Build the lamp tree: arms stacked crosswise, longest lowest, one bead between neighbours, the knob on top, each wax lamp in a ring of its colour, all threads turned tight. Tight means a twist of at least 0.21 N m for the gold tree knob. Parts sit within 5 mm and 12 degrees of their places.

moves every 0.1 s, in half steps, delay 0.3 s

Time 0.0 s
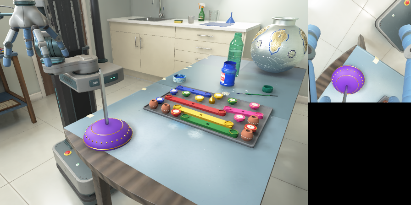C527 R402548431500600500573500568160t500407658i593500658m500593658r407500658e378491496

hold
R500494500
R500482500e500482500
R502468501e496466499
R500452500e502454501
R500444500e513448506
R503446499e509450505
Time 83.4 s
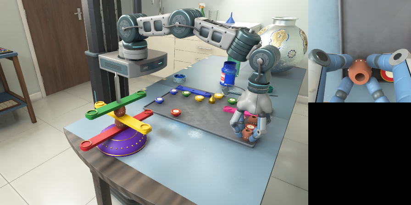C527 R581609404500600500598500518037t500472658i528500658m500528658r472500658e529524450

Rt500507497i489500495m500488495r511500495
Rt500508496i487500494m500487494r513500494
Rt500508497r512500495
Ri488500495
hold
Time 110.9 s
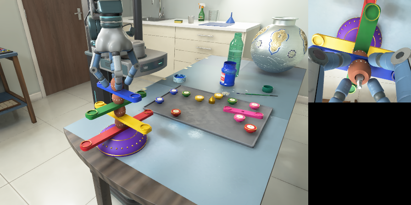C527 R472561405500600500527500404048t500466657i534500658m500534657r466500657e451477472

R500464500
R506428502
R528414511
R556426521t500499500i501500500m500501500r499500500
R589466530
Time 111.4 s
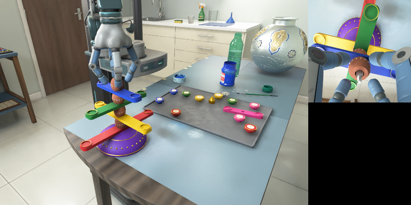C527 R472556405501600499527499404050t500466657i535500658m500535657r465500657e451476473

R613506540t500499500r499500500
R624532545t500499500i501500500m500501500r499500500e546506499
R624540546t500499500i501500500m500501500r499500500
R620544545t500499500i501500500m500501500
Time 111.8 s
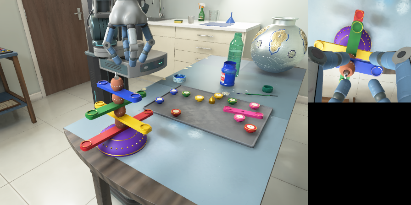C527 R485545410500600499527499404051t500465657i535500658m500535657r465500657e455473476

R623546544500498500500t500499500i501500500m500501500r499500500
R623548544i501500500m500501500
R620548545501498498500t500499500i501500500m500501500r499500500
R616550543m500501500
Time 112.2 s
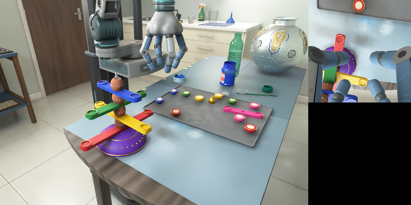C527 R512553420500600500527500404053t500464657i536500658m500536658r464500657e466474476

R617550542e574530489
R619552542
R619552542
R617554542
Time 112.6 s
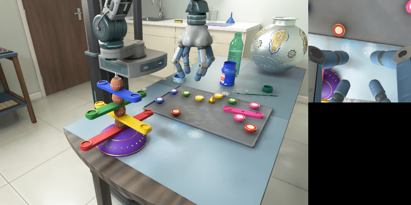C527 R534562428500600500528500404055t500463657i537500658m500537658r463500657e481477473

R615556541
R614560543
R615562541e596554503
R610568539e595560505
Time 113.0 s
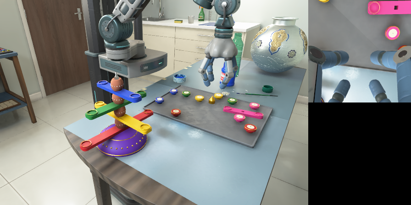C527 R559573437500600500528500404056t500463657i537500658m500537658r463500657e500485471

R600570535499498497500e588564506
R576568527
R546558515
R519534506
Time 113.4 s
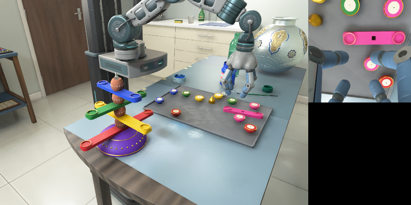C527 R586589447499600500529500404056t500463657i537500658m500537658r463500657e521496471

hold
hold
R499498497500500500500
hold
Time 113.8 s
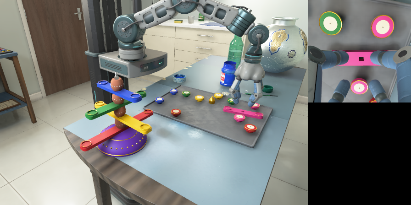C527 R595599450500600500529500404056t500463657i537500658m500537658r463500657e532505472

hold
R503530499
R507558499
R505564498
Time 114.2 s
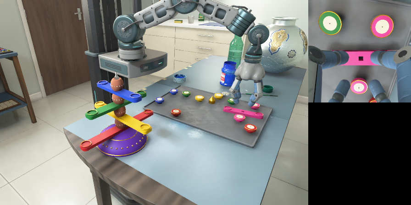C527 R595598450500600500529500404056t500463657i537500658m500537658r463500657e532505472

R503548499500498500500
R498526499
hold
hold
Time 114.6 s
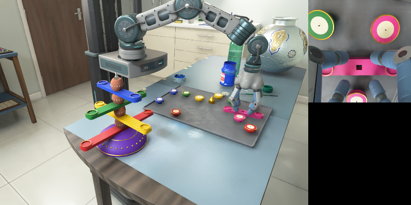C527 R596608450500600500529500404056t500463657i537500658m500537658r463500657e535510471

Rt500505500i494500500m500495500r505500500
R500500500
Rt500505500m500495500r505500500
Rt500503499i494500498m500494498r506500498
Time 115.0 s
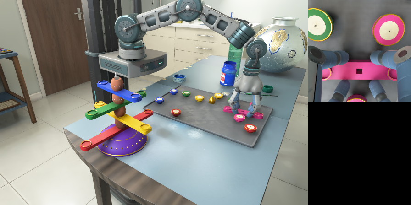C527 R596611450500600500530500405056t500463657i537500658m500537658r463500657e536512471

Rt500504498i492500497m500491497r508500497
Ri492500497m500492497
Rm500494498
Rt500504499i494500498m500494498r505500498
Ri493500498m500494498r506500498
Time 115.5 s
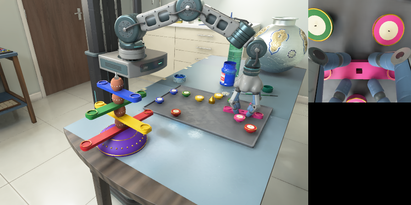C527 R596611450500600500530500405046t500468657i532500657m500533657r468500657e536512471

Rt500504499i492500497m500493498r507500498
R498486499t500504499i491500497m500491497r508500498
R496454498t500505498i489500496m500490496r510500497
R479422489500492500500t500506498i488500496m500489496r511500496e466460499
R449406472500482500500i487500495m500488495r512500495e438450492
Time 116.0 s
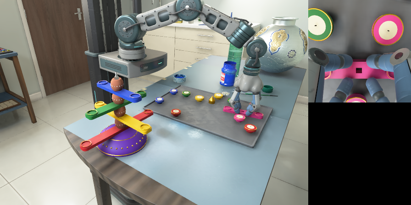C527 R596610450500600500530500405039t500471656i529500656m500529656r471500656e535511471

R424408460500474500500t500508497i486500494m500487494r513500494e425440489
R409416454502470501500i485500494m500485494r514500494e415440487
R403424452502468501500t500509497i483500493m500484494r515500494
R398430449501466503500t500510496i482500492m500483493r517500493
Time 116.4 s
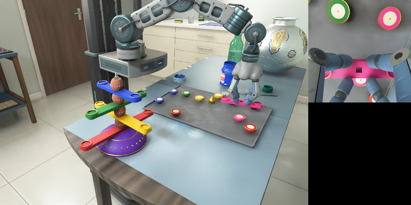C527 R591597447500600500536500407039t500471656i529500656m500529656r471500656e528504471

R394436452499464502500t500511496i481500492m500482492r518500492
R393440454500464500500t500511495i480500491m500481491r519500491
R389440454502466501500t500512495i479500490m500479490r520500491
R387444454501466503500t500513494i478500489m500478490r521500490
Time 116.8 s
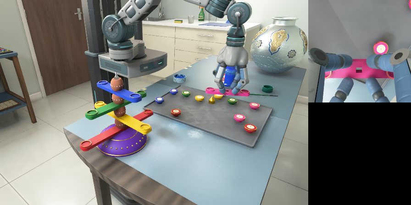C527 R568579436500600500559500419039t500471656i529500656m500529656r471500656e510492469

R388448456499466502500t500514494i476500489m500477489r522500489
R386448457499466502500i475500488m500476488r523500489e422482507
R384448457500466500500t500515493i474500487m500475487r524500488e422484507
R383452458502466501500t500516493i473500486m500474487r526500487
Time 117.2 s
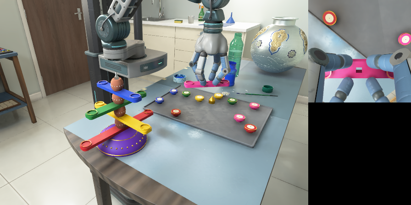C527 R548568427501600500576499434039t500471656i529500656m500529656r471500656e491483469

R383454463501466503500t500517492i472500485m500473486r527500486
R383456465499466502500i471500485m500472485
R380456466500466500500t500518492i471500484m500471485r528500485
R380458466500466500500
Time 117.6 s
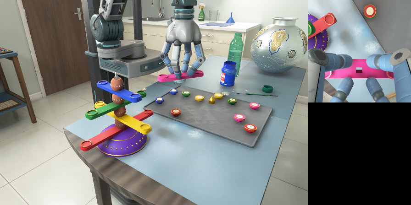C527 R520556417501600500591499458039t500471656i529500656m500529656r471500656e475478470

R381462468499468502500
R380464472499468502500
R391474477500470500500
R410488482500476500500
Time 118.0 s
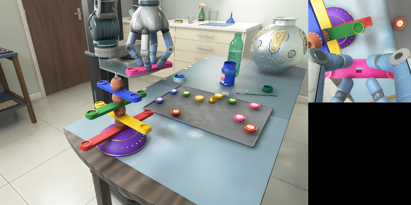C527 R498548411501600500598499479039t500471656i529500656m500529656r471500656e461475473

R444498488499484502500
R478498495
hold
R500500500
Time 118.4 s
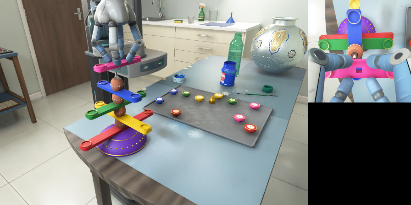C527 R473542406501600500600499502039t500471656i529500656m500529656r471500656e451474474

hold
R502504501e496508498
R502518501e496510498
R501534503501502498500
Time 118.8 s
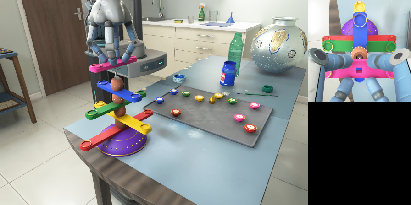C527 R471542405500600500600500504039t500471656i529500656m500529656r471500656e451474474

R502538501
R499532502
R499528502
R502526501
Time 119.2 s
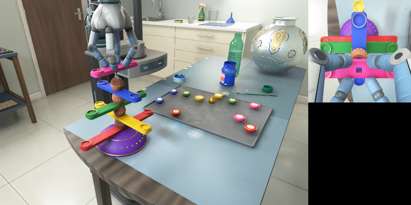C527 R472547405501600500600499503039t500471656i529500656m500529656r471500656e450476474

R502516501
hold
hold
R500502500t500515493i474500487m500474487r525500487
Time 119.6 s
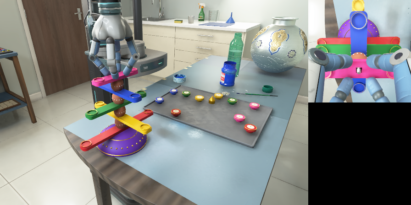C527 R472553406501600500600499502039t500471656i529500656m500529656r471500656e450476473

Rt500505497i488500494m500488494r512500494
Rt500494501i504500500m500504500r495500500
Rt500490501i511500501m500511501r489500501
Rt500488503i513500502m500512502r487500503
Rt500493502r491500502
Rt500498501i504500501m500503501r497500501
hold
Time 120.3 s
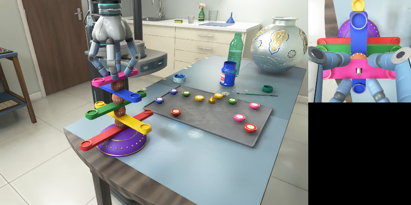C527 R472553406501600500600499503046t500467656i531500656m500531656r469500656e450476473

Ri499500500
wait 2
R505468504500498500500
R516440513t500502499i498500499m500498499r501500499
R553450539500496500500t500505498i493500498m500493498r506500498
R588482564500494500500t500505500i495500500m500495500r505500500
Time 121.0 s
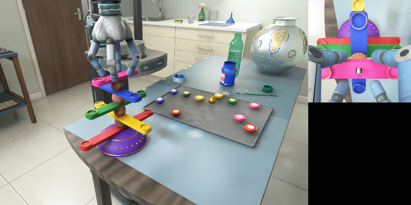C527 R472553406501600501600499503060t500460658i540500658m500540658r460500658e450476473

R604508577500492500500t500505499i493500498m500493498r508500498
R605522580500492500500t500502501i498500501m500498501r502500501
R604530579500492500500t500503499i495500499m500495499r504500499
R604536578502492501500t500507498i489500497m500489497r510500497
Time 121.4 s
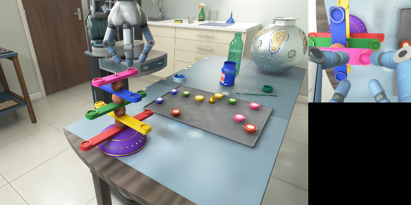C527 R485545415501600500600499506051t500465657i535500657m500535657r465500657e452473479

R603540575502492501500t500501500i498500500m500498500r502500500e536508506
R601544574500492500500t500505499i493500498m500493498r508500498
R599546575501494498500t500498501i502500501m500502501r498500501
R603548575501494498500t500505499i493500498m500493498r506500498
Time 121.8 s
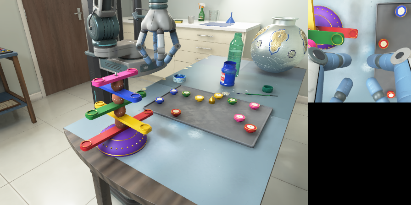C527 R504551430500600500599500511042t500469656i530500656m500529656r470500656e459471485

R602552572503492499500t500499500i502500501m500502501r498500501
R600552572500492500500t500505499i493500498m500493498r507500498
R597556568500492500500t500499501i502500502m500502502r498500502
R597560568501492498500t500504499i494500498m500494498r506500498
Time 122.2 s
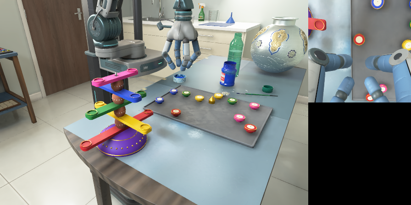C527 R529562448500600500599500517033t500472656i525500655m500524655r475500655e469473485

R596566567501492498500t500498501i503500502m500503502r497500502e581536503
R592570566501494498500t500498501i505500502m500506502r495500502e584546506
R585578561500494500500r494500503
R578584552501494498500t500499501
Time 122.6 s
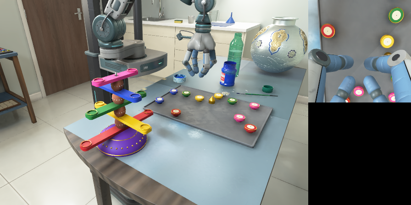C527 R549574462500600500597500522029t500474656i522500655m500522655r477500655e486477484

R555580535
R529562518499498497500
R510534506
hold
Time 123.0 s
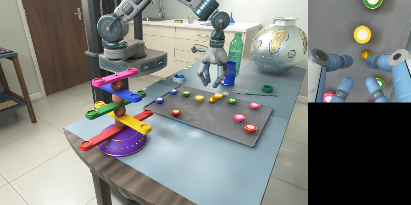C527 R567591475499600501596501527038t500471657i528500657m500528657r472500657e505487485

hold
hold
hold
R500532500
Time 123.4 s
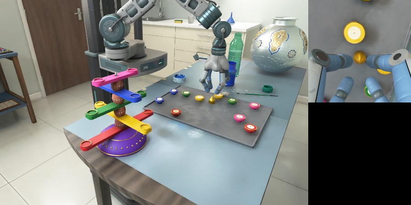C527 R569597476500600500596500527038t500471657i528500657m500529657r472500658e510491486

R499564502
R500570500
R500552500
R498528499
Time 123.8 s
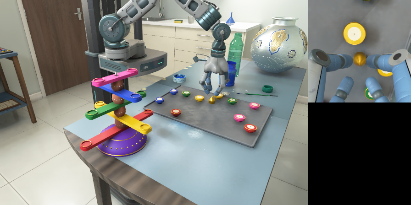C527 R569602477500600500596500527038t500471657i528500657m500529657r472500658e511492486

hold
hold
Rt500505500i496500500m500496500r505500500
R500500500
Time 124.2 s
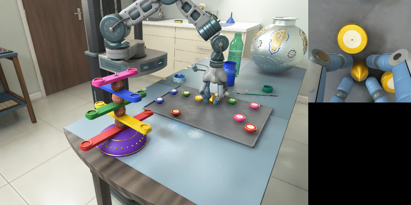C527 R569611477500600500596500527038t500471657i528500657m500529657r472500658e516498485

Rt500505500i496500500m500496500r505500500
Rt500505500i496500500m500496500r505500500
Rt500505500i496500500m500496500r505500500
Rt500499500i501500500m500498500r501500500
Rt500504498i494500497m500493497r507500497
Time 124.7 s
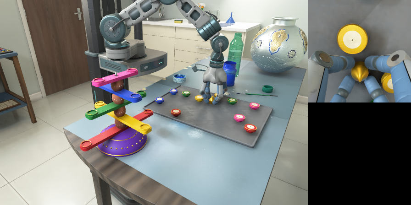C527 R569611477500600500596500527029t500477657i524500657m500525657r476500658e516498485

Rt500509496i487500494m500487494r514500493
Rt500511495i484500493m500485493r516500492
Rt500508497i488500495m500488495r513500494
hold
Rt500507496i488500494m500488494r513500494
